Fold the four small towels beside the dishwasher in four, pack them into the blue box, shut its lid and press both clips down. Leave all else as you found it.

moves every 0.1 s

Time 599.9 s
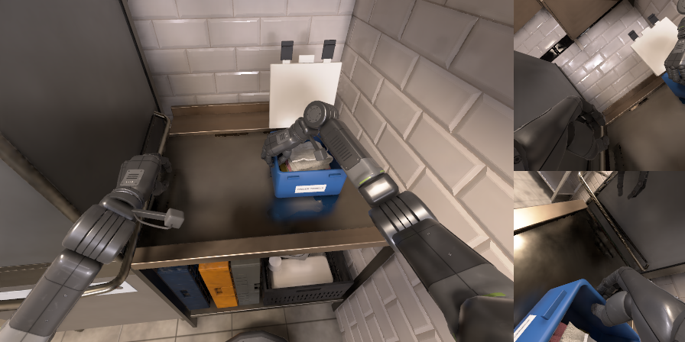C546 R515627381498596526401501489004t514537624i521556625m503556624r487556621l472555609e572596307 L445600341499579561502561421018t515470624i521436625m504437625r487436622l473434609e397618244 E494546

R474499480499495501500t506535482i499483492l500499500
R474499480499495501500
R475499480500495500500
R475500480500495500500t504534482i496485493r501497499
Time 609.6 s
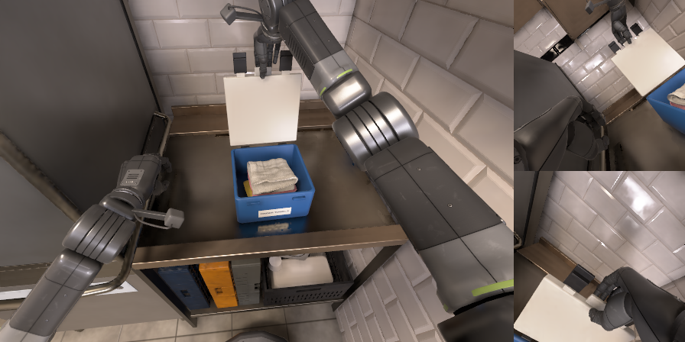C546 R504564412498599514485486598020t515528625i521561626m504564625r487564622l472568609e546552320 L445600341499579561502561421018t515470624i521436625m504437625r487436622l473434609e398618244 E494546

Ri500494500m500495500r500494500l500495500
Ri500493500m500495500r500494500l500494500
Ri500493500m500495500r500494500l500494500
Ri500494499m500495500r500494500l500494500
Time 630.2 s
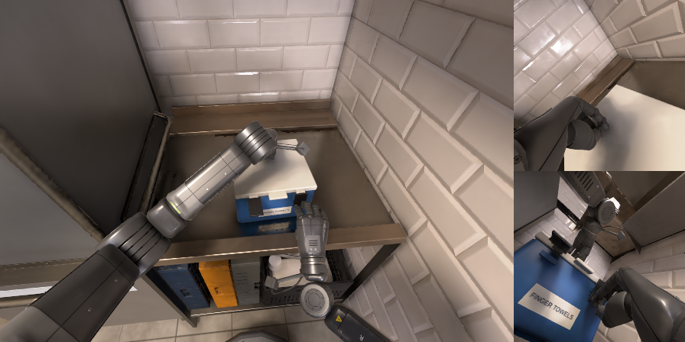C546 R530631340499532595500405532000t512541621i522547625m504551625r487552621l472553609e589628235 L509615377503597523485523404000t514449620i526450625m503452624r487449622l472447610e444599298 E494546

Rm500499500
R499502508
Rt501500500
R499501510
R499501511
R499501511i502506502 Li499500500
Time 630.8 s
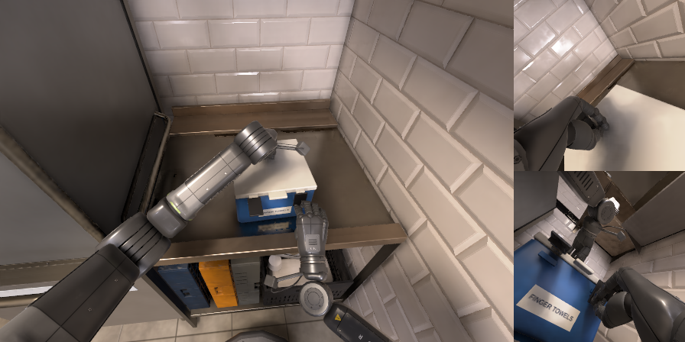C546 R530630341499532595500405532000t512540621i521545624m504550625r487552621l472553609e589628236 L509615377503597523485523404000t514449620i527449625m503452624r487449622l472447610e444599298 E494546

R499502511
Ri502508503
hold
Rt501501499
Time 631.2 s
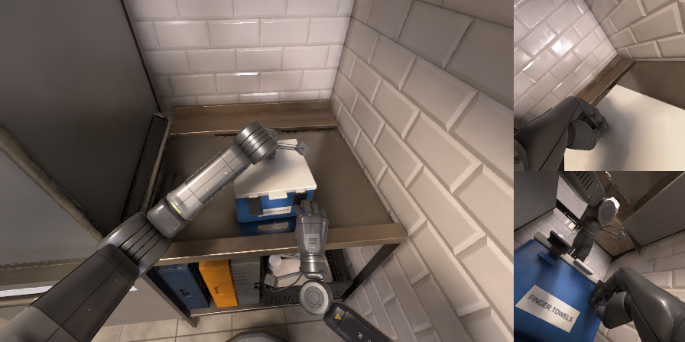C546 R530630341499532595500405532000t511539621i521544623m504549625r487552621l472553609e589628237 L509615377503597523485523404000t514449620i526449625m503452624r487449622l472447610e444599298 E494546

hold
hold
R499500504498501499500t501501500
R500497497
R498490491497500500500
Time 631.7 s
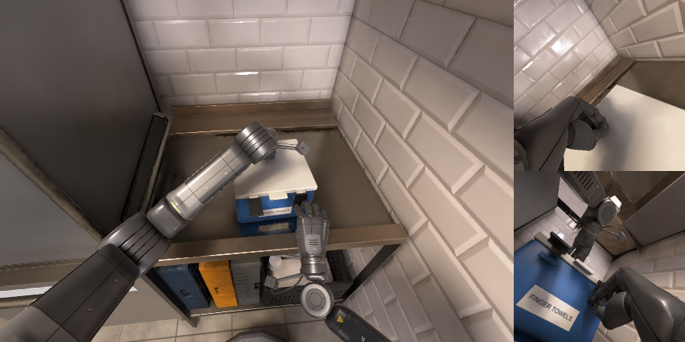C546 R531629339500534594500406534000t512539621i523549625m504550625r487552621l472553609e589628234 L509615376503597522484522404000t514450620i525450624m503454623r487449622l472447610e444599297 E494546

R496484487496499500500
R493480487494498500500t502513495i499494497m501497498
R491479491493497500500t504526489i498486493m501493496
R487478495493496500500t505530484i497483491m501491495 Lt495509502
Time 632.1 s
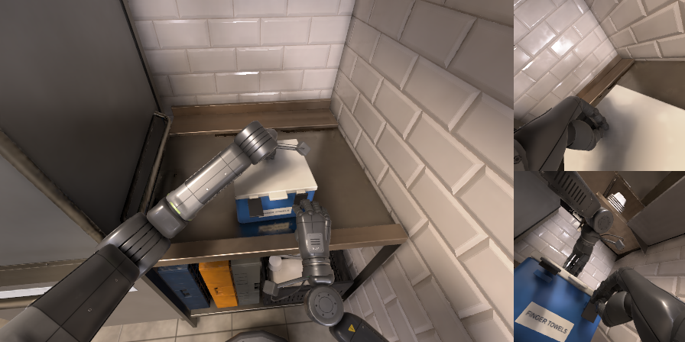C546 R527621333496543590499410543000t513547619i524545623m504551625r487552621l472553609e589627228 L509615376503597522485522404000t514450620i526449625m503453623r487449622l472447610e444599297 E494546

R484478497494496500500t503520491i497491496m501493497
R482480498494496499500t499487504i499508504m500499500
R480483498494495499500t500489504i502508503
R478485499494495499500t499490504
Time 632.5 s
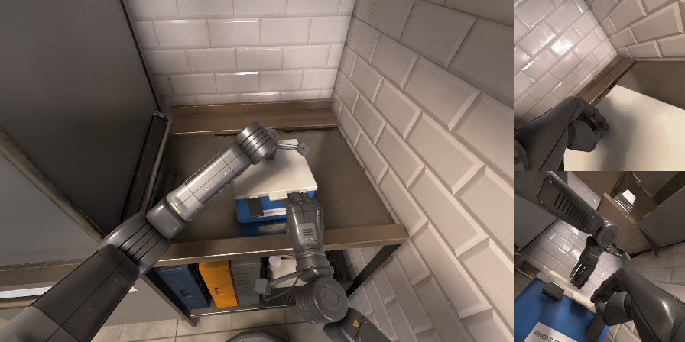C546 R519613332491551585495414551000t513543621i523551626m504551626r487552621l472553609e585629229 L509615376503597522485522404000t514450620i526449625m503453623r487449622l472447610e444599297 E494546

R477487499495496499500t499491502
R476490499495496499500i500501501 Lm499496503
R475494499495496500500t500498500i499499500
R474498500496497500500t501498501e483505513 Lt496509503
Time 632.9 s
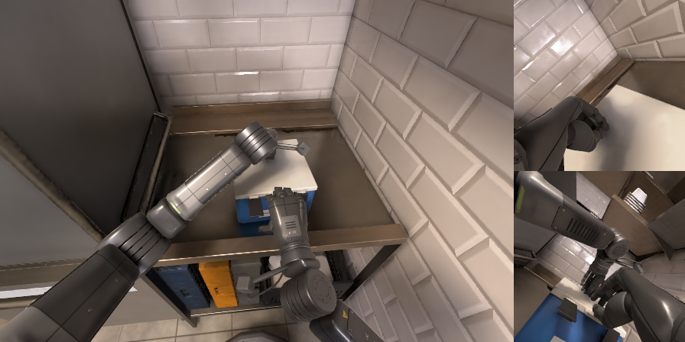C546 R508610331486557581491418557000t512537622i523553626m504550625r487552621l472553609e577632234 L509615376503597522485522404000t514450620i526449625m503453623r487449622l472447610e444599297 E494546

R475501500497498499500
R480501500498498499500t501500501i499499500
R487501500498498500500t501501501i499499500
R494500500t501502500
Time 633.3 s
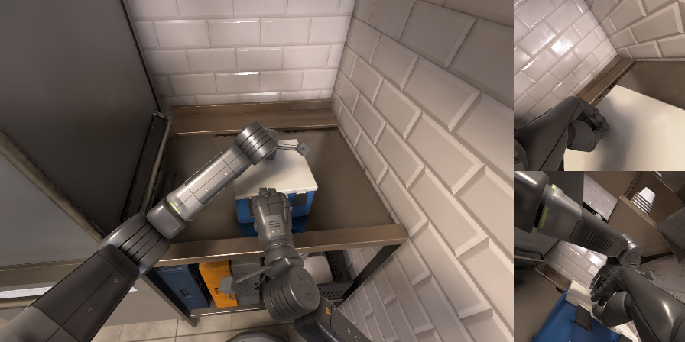C546 R501611330485560579489420559000t513536624i522552626m504550625r487552621l472553609e571634238 L509615376503597522485523404000t515450620i526449625m503453623r487449622l472447610e444599296 E494546

Rt501503500i500499499
Rt501503500
Rt501503501i499499500
Rt501503501
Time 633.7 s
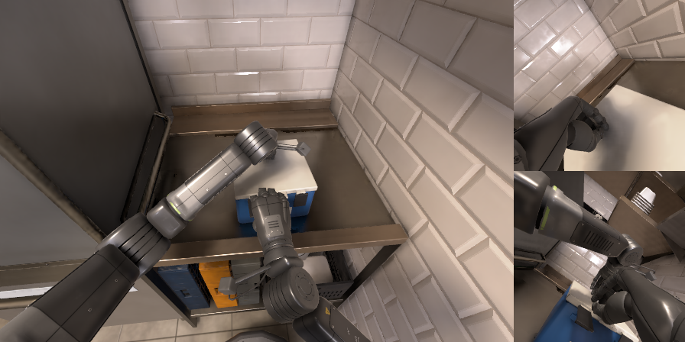C546 R501611330485560579489420559000t514539624i521551626m504550625r487552621l472553609e571634238 L509615376503597522485523404000t515450620i526449625m503453623r487449622l472447610e444599297 E494546

R499503500t501504500
R499506500t501507498i500495498m501498499 Lt496509502
R499508499t502517493i499490496m501496498
R499510499t502511496i499493497m500497499
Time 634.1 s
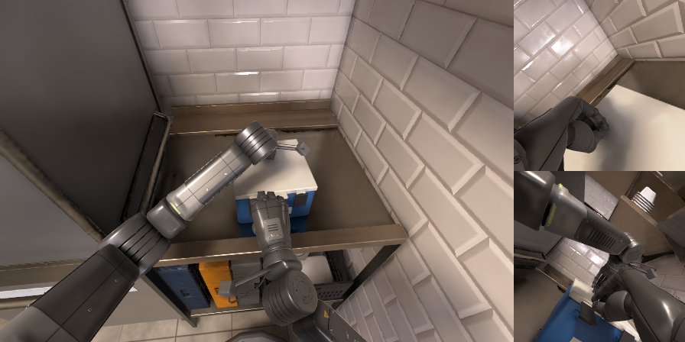C546 R501613329485560578489420559000t514543624i521551626m504550625r487552621l472553609e571634236 L509615376503597522485523404000t515451619i526449625m503453623r487449622l472447610e444599297 E494546

R499510499t501503499i500497499m500499500
R500510499501500500500i500497499 Lt496508503
R500510498503501500500t501502499
R500510498503500501500i500497499
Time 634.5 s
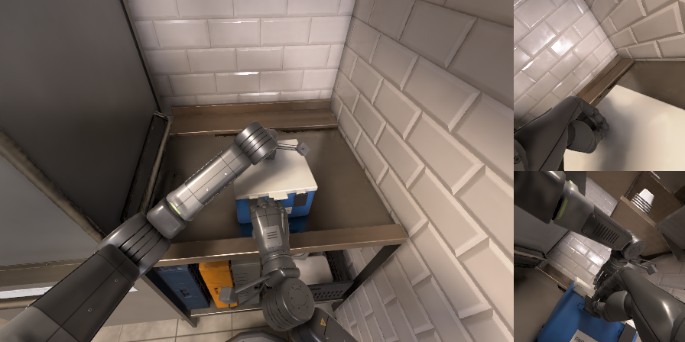C546 R500618328485558580490418557000t514542624i521551626m504550625r487552621l472553609e572633232 L509615376503597522485523404000t515451619i526449625m503453623r487449622l472447610e444599297 E494546

R500511498503500501500
R500511500504500500500
R500512501505500501500m500500499
R500512501505500501500
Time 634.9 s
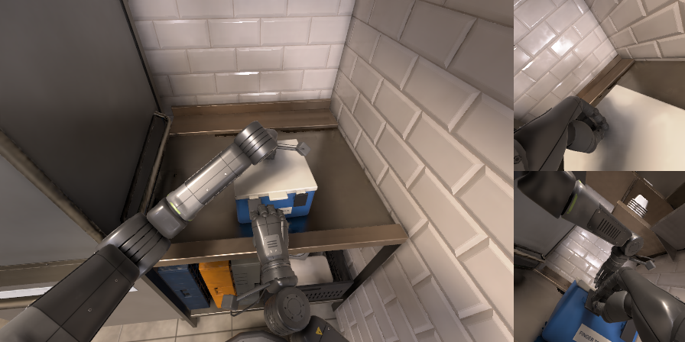C546 R501623328484552584491415551000t515542624i522551626m504550625r487552621l472553609e573633230 L509615376503597522485523404000t515451619i526449625m503453623r487449622l472447610e444599297 E494546

R500511502505500501500
R499510504505500501500m500499500
R498510505505500501500
R498510506505500501500
